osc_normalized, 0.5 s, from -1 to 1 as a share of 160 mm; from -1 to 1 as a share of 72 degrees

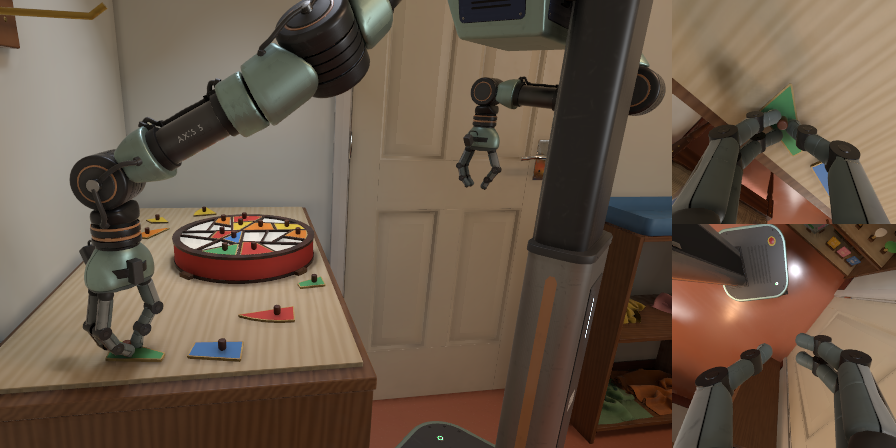R 181 -231 160, 0 0 -100, 100 -6 0, 25, tips 0 -22 146, 12 21 146, -12 21 146. L 292 676 31, 0 0 -100, 10 -99 0, 3, tips 0 10 145, 12 -11 147, -12 -9 145. Base. Camera -280 915 382, 61 -74 -29, -76 -65 3

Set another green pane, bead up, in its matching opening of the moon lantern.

[-0.001, 0.001, 0.000, 0.000, 0.000, 0.000, 0.60, 0.000, 0.000, 0.000, 0.000, 0.000, 0.000, 0.000, 0.000, 0.000, 0.088, -0.218, 0.324, 0.004, -0.005, -0.106, 1.00, 0.000, 0.000, 0.000, 0.000, 0.000, 0.000, 0.000, 0.000, 0.000, 0.000, 0.000, 0.000]
